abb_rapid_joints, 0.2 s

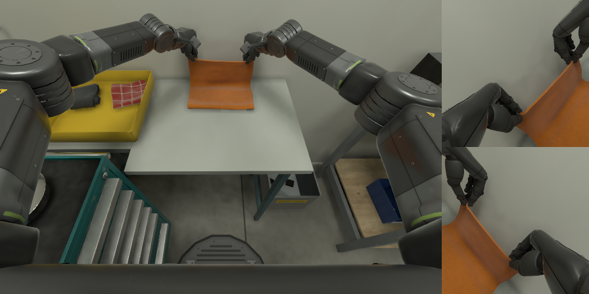R joints 83 20 -83 54 62 -34 23, 742 -98 129, 32 12 -94, 88 33 34, 0, tips 14 42 125, 21 51 126, 4 50 125, -13 47 122, -28 49 109. L joints 93 19 -106 51 80 -25 26, 750 102 139, 32 -12 -94, -88 32 -34, 0, tips 15 -37 125, 20 -50 126, 5 -47 125, -12 -47 122, -28 -49 109. Torso joints 334. Base. Head 0 55. Camera 75 0 533, 56 0 -83, 0 -100 0
T_ROB_R: MoveAbsJ [82.5,20.3,-83.2,53.8,62.3,-33.6,23.2], vmax, fine, tool0;
T_ROB_R: g_MoveTo 0.0;
T_ROB_R: Set_thumb [14.2,41.5,124.7];
T_ROB_R: Set_index [21.0,50.6,125.7];
T_ROB_R: Set_middle [3.6,50.4,125.2];
T_ROB_R: Set_ring [-12.8,47.2,121.9];
T_ROB_R: Set_little [-27.6,49.1,109.1];
T_ROB_L: MoveAbsJ [93.2,18.5,-106.3,50.7,79.5,-24.5,26.2], vmax, fine, tool0;
T_ROB_L: g_MoveTo 0.0;
T_ROB_L: Set_thumb [14.7,-36.5,124.9];
T_ROB_L: Set_index [20.1,-50.4,125.6];
T_ROB_L: Set_middle [4.5,-47.5,124.9];
T_ROB_L: Set_ring [-12.5,-47.2,122.0];
T_ROB_L: Set_little [-27.6,-49.0,109.3];
Set_torso [333.6];
Set_base [0.0,0.0,0.0];
Set_head [0.1,55.0];

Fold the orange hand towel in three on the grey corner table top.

T_ROB_R: MoveAbsJ [82.5,20.4,-83.3,53.9,61.8,-33.5,23.6], vmax, fine, tool0;
T_ROB_R: g_MoveTo 0.2;
T_ROB_R: Set_thumb [17.3,64.7,114.9];
T_ROB_R: Set_index [19.6,36.3,120.0];
T_ROB_R: Set_middle [4.4,44.2,122.1];
T_ROB_R: Set_ring [-12.8,47.2,122.0];
T_ROB_R: Set_little [-27.0,49.4,109.0];
T_ROB_L: MoveAbsJ [94.0,18.2,-108.6,50.7,80.7,-23.4,27.0], vmax, fine, tool0;
T_ROB_L: Set_thumb [17.1,-60.9,115.2];
T_ROB_L: Set_index [19.3,-35.3,119.6];
T_ROB_L: Set_middle [4.8,-41.8,121.8];
T_ROB_L: Set_little [-27.5,-49.0,109.3];
Set_torso [332.2];
Set_base [0.2,0.0,0.0];
